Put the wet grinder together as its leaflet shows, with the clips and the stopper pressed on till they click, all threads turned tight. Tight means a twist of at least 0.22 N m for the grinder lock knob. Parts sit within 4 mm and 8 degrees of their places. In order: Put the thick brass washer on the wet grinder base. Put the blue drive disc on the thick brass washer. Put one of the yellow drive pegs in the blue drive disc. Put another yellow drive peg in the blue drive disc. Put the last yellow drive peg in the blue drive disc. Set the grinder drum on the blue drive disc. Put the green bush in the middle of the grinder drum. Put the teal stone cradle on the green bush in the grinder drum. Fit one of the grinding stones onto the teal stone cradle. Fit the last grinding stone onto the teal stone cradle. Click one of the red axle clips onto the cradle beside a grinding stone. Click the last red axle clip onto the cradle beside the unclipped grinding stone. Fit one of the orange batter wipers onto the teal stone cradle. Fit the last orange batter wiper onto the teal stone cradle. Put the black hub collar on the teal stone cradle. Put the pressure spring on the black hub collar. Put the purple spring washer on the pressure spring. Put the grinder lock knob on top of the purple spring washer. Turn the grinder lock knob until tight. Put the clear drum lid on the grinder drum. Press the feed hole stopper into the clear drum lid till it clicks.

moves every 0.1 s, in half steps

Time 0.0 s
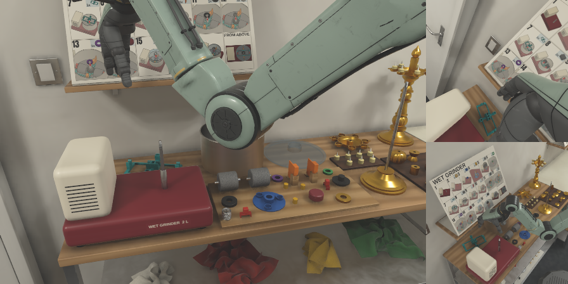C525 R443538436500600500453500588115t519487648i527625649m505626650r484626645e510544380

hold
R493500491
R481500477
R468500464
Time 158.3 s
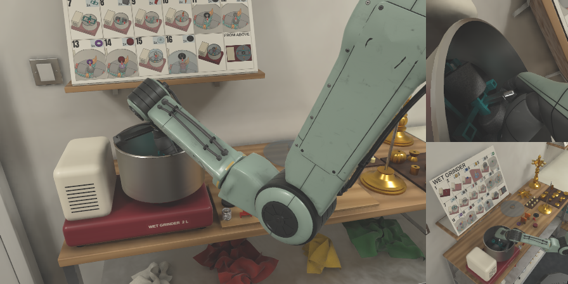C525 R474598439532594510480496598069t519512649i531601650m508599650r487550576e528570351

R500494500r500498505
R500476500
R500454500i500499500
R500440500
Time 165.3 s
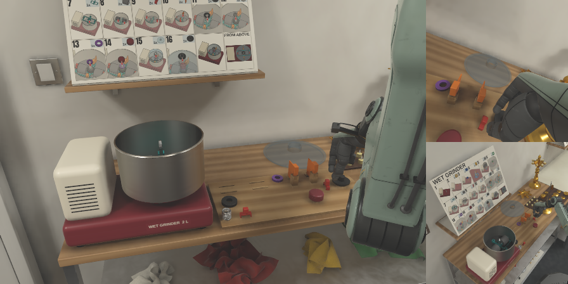C525 R587619456482598501513501599009t519536649i521576650m508553590r486548580e561573347

R480530502
R485532502
R493526500
R498516499
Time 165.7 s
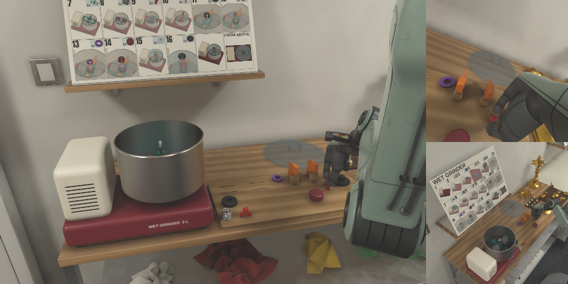C525 R584625456482598501512501599009t519536649i521576650m508553590r486548580e560574346

hold
hold
Rt500503500i500497500
R500500500t500506500i500494500
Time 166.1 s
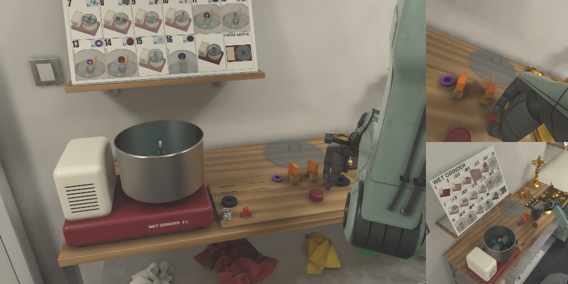C525 R584626456482598501513501599007t519537649i521575651m508553589r486548580e560574346

Ri500493500
Rt500505500i501493500
Rt500501500i500497499
Rt501508498i502491497m500500498r500500498
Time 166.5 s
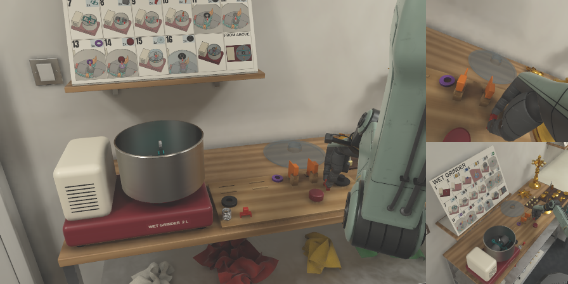C525 R584626456482598501513501599002t519540649i521570651m508553589r486548580e560574346

Rt502515495i503485494m500499496r500500496
Rt502520493i503481493
R500496500m500500496r500500496
R500478500i503481493m500500496r500500497
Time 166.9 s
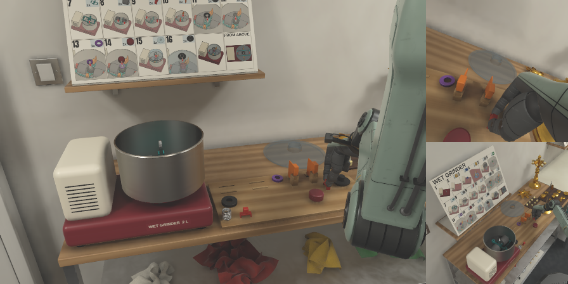C525 R584625456482598501513501599000t519542648i521569650m508552584r486548575e560574346

R498456499m500500496r500500497
R488434497m500500496r500501497
R474418496498498499500
R465408496m500500496r500501497
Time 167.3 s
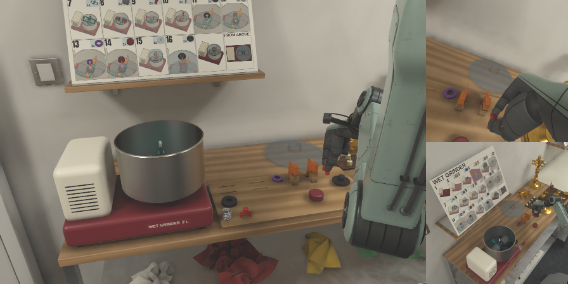C525 R580610455483599501512501599000t519542648i521569650m508552580r486549571e560574346

R460402497498496499500
R458400496497496498500t503519494m500501497r500501497
R455400494497496498500
R450406494497496501500
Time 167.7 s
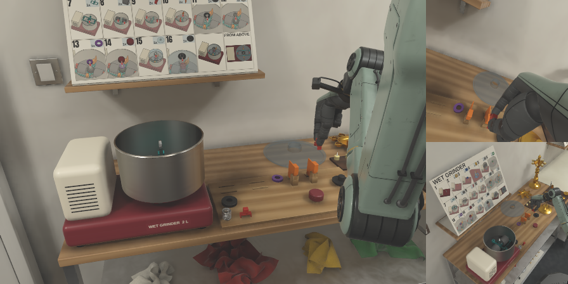C525 R570588454485599500510502600000t519542648i521569650m508553577r486550568e559573351

R442410491497496501500m500501499r500501499
R432420489497494501500
R418430488497494501500
R409446488497494501500
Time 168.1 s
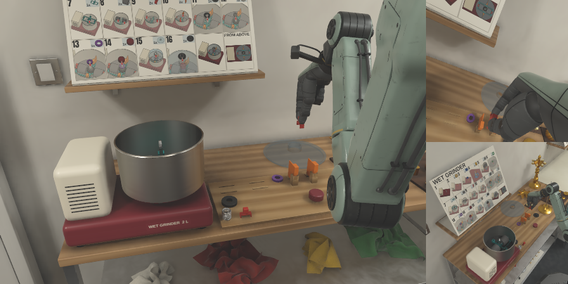C525 R554571451485599498506503600000t519542648i521569650m508554576r486551567e557571358

R402458488497494501500
R397468485497494501500
R395478484497494501500
R395486484496494502500
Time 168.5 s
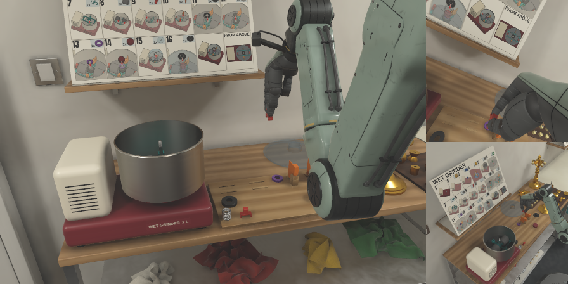C525 R532565448486599496502505600000t519542648i521569650m508554576r486551567e551570362

R395494484
R394500483499496502500
R394504483499494502500
R395506484496494502500
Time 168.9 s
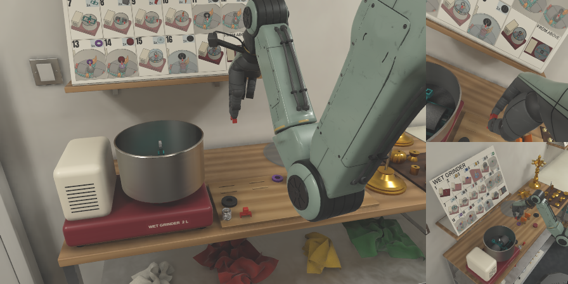C525 R508565444485599494499506600000t519542648i521569650m508554576r486551567e543570362

R395508484496494502500
R395508484
R395510484499496502500
R395508484499494502500
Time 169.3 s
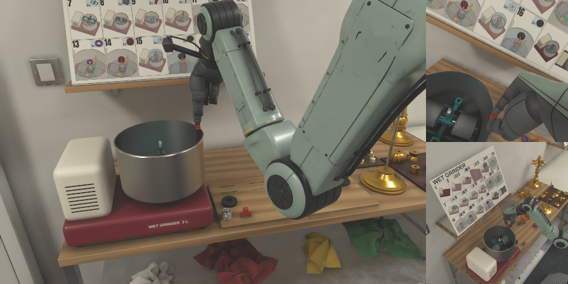C525 R484567441485599492495508600000t519542648i521569650m508554576r486551567e534568363

R395508484499494502500
R395510484499496502500
R397514485499496502500
R398520483498494503500
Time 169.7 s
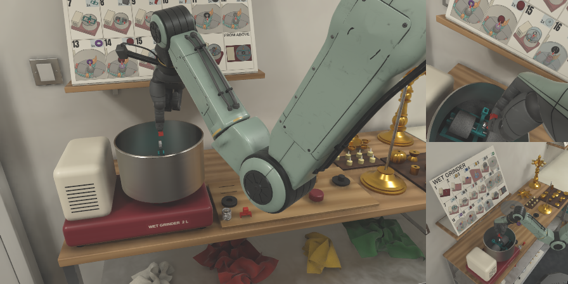C525 R461570437486598490492509599000t519542648i521569650m508554576r486551567e523565364

R400528484496496502500
R409544488495496501500
R426558491495496501500
R455560497495498501500
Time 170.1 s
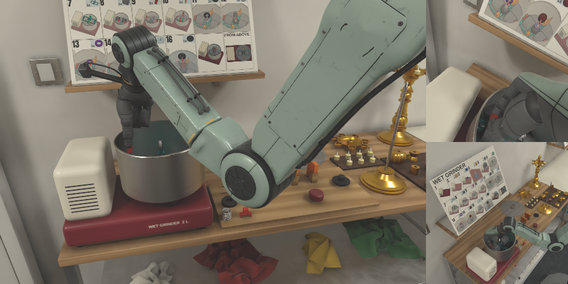C525 R442580434486598485489513598000t519542648i521569650m508554576r486551567e516562364

R482550499495500501500
R497528501
R502510501
hold
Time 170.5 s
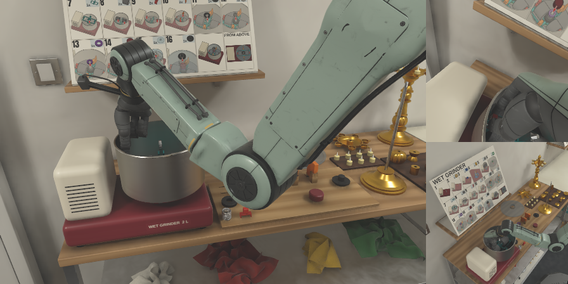C525 R441586434486598483489515598000t519542648i521569650m508554576r486551567e516562363

hold
hold
hold
R502506501502498501500
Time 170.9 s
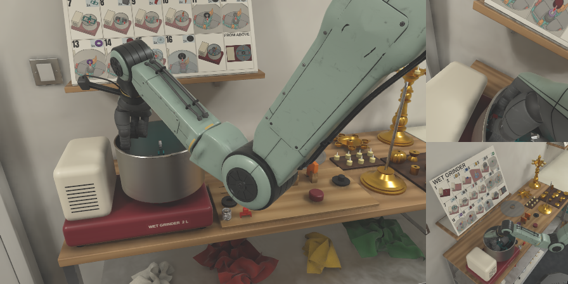C525 R441586434485598483489515598000t519542648i521569650m508554576r486551567e516563363

R503512499
R501514498t504519494
R500512500
R500508500
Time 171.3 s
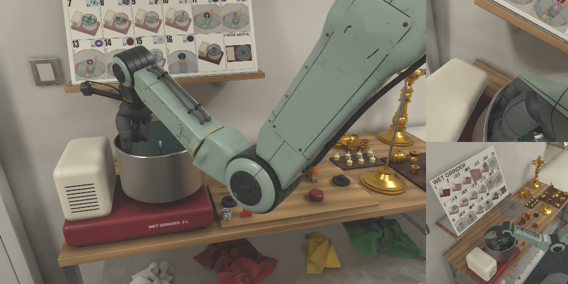C525 R441589434485598484488514598000t520542649i521569650m508554576r486551567e517563362

hold
R500500496
R501500494502500501500
R502502492508500502500
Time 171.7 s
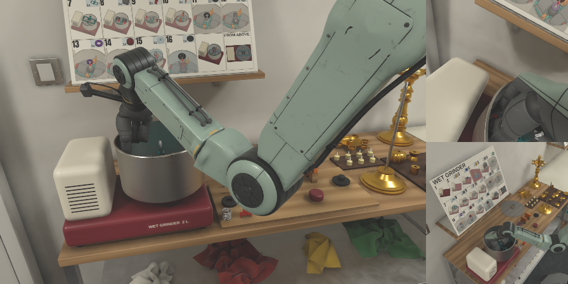C525 R442589433485598485488513598000t520542649i521569650m508554576r486551567e518564361

R501506491514500504500
R501506494517500503500
R502506497517500503500
hold
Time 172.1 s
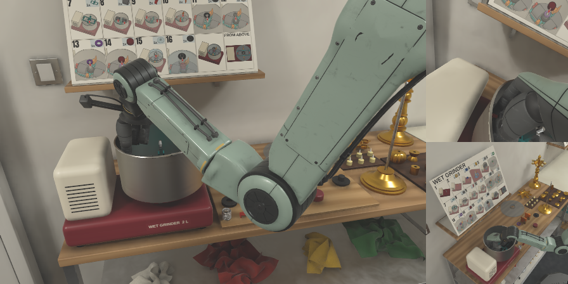C525 R442590432482598497488501599000t520542649i521569650m508554576r486551567e522567356

hold
hold
R500500500
hold
